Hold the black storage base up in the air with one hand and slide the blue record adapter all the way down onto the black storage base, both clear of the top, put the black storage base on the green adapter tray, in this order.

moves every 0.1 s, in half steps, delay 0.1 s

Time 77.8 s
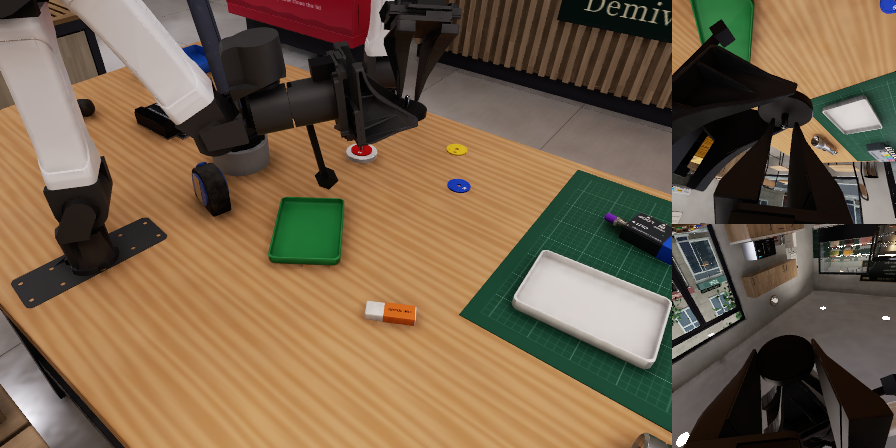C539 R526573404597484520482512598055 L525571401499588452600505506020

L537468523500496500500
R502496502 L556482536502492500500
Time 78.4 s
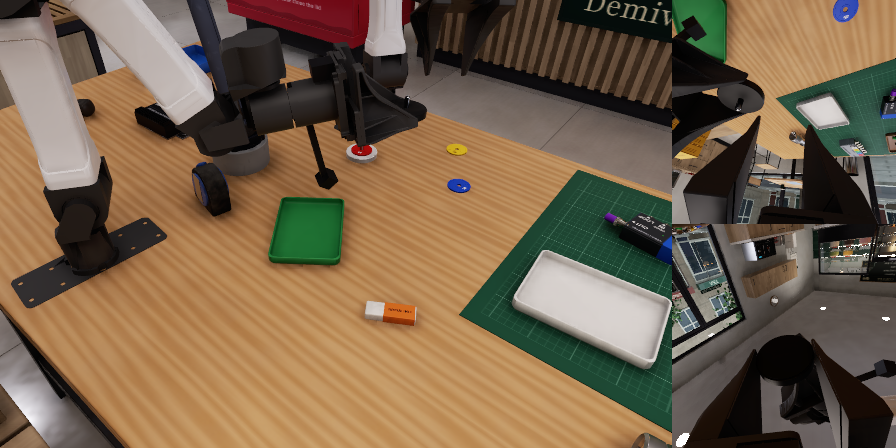C539 R526573404597484520482512598055 L540567410504589454599504516053

L540594530508478499500
L524608517506480497500
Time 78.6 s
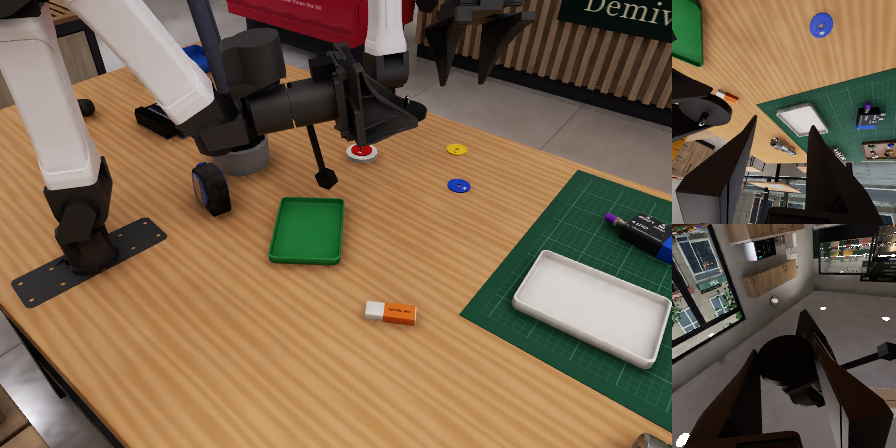C539 R526573404597484520482512598055 L546574415508590458597503525054

L513612510506484497500
L509614507506486499500
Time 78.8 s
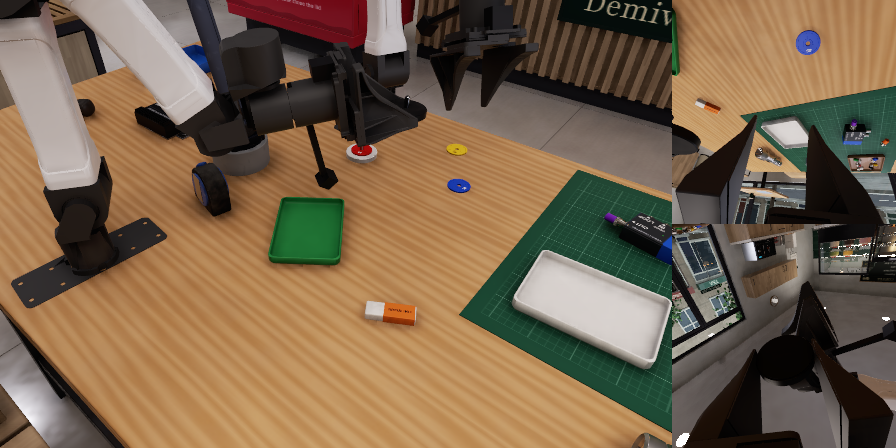C539 R526573404597484520482512598055 L549585417512591461595501531054

L505608507504486499500
L503602506504490499500
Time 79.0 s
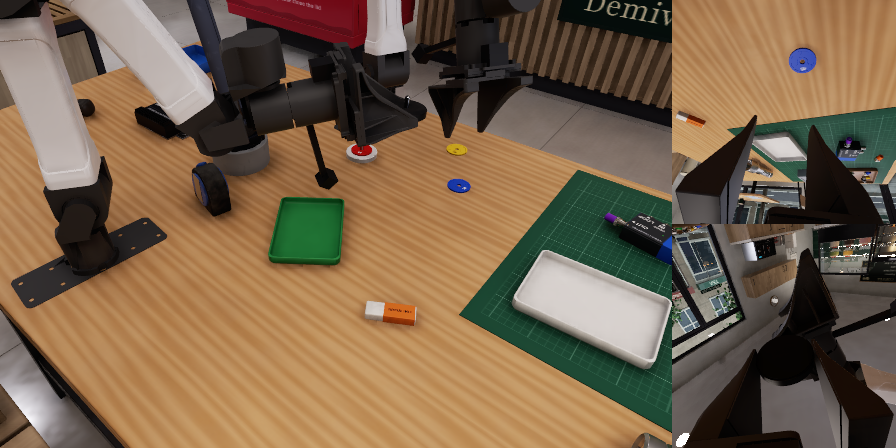C539 R526573404597484520482512598055 L550596417515592463593500536054

L505580507504492501500
L502556502
